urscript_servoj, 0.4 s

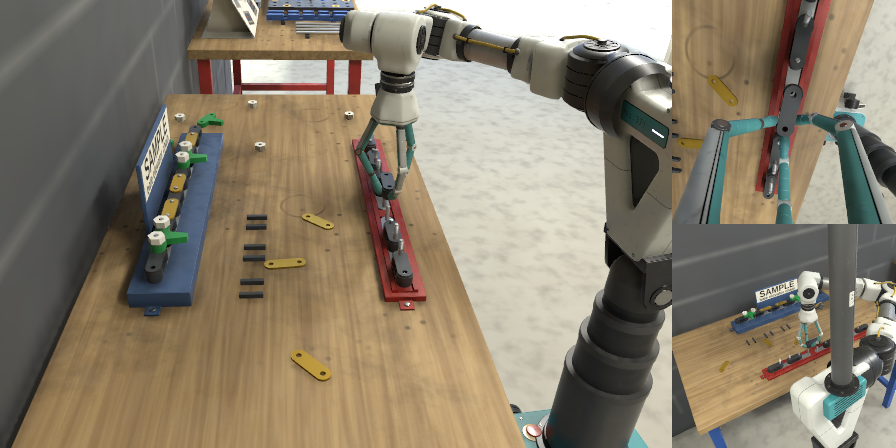R joints 91 63 -72 120 -86 103 82, 418 -225 82, 0 0 -100, -91 42 0, 22, tips 0 -16 199, 15 10 199, -15 9 199. Torso joints 273. Base. Camera 713 795 666, -16 -83 -53, -98 17 3
servoj([1.5865, 1.0911, -1.2536, 2.0873, -1.4924, 1.8003, 1.4290])
rq_move(223)
set_thumb([0.000, -0.016, 0.199])
set_index([0.015, 0.010, 0.199])
set_middle([-0.015, 0.009, 0.199])
set_torso([0.273])
set_base([0.000, 0.000, 0.0000])

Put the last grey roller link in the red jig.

servoj([1.5769, 1.0919, -1.2574, 2.0925, -1.4963, 1.7925, 1.4321])
rq_move(244)
set_thumb([0.000, 0.003, 0.192])
set_index([-0.008, -0.005, 0.188])
set_middle([0.008, -0.005, 0.189])
